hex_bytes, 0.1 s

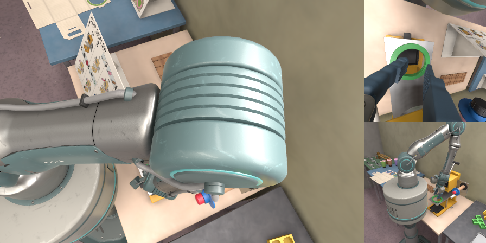R -30 796 171, -11 93 36, -22 -37 90, 39. Base. Camera 1763, 6 93 37, 100 -7 0

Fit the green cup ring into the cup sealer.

83E786771800800800593800800800
